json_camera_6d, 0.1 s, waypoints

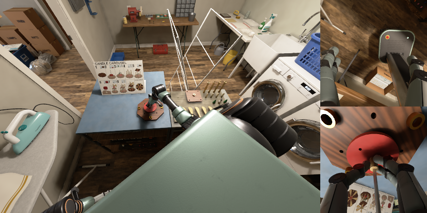R -81 -12 891, -31 39 87, -59 64 -50, 6, tips 0 -14 145, 12 7 146, -12 11 147. L -309 460 500, -4 59 81, 81 -46 37, 126, tips 0 75 145, 12 -74 147, -12 -74 147. Base. Camera 1597, 0 -57 -82
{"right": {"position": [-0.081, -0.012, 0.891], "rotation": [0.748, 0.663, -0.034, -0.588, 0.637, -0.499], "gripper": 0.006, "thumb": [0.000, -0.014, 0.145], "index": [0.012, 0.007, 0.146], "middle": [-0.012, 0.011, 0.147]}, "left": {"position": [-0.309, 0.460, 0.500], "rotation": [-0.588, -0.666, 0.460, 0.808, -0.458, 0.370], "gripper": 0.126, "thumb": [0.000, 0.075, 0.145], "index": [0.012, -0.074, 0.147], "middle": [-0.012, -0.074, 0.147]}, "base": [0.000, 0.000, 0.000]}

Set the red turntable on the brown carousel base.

{"right": {"position": [-0.080, -0.010, 0.894], "rotation": [0.744, 0.667, -0.025, -0.587, 0.636, -0.500], "gripper": 0.000, "thumb": [0.000, -0.006, 0.142], "index": [0.012, 0.005, 0.145], "middle": [-0.012, 0.002, 0.143]}, "left": {"position": [-0.309, 0.459, 0.500], "rotation": [-0.588, -0.666, 0.459, 0.808, -0.458, 0.371], "gripper": 0.126, "thumb": [0.000, 0.075, 0.145], "index": [0.012, -0.074, 0.147], "middle": [-0.012, -0.074, 0.147]}, "base": [0.000, 0.000, 0.001]}
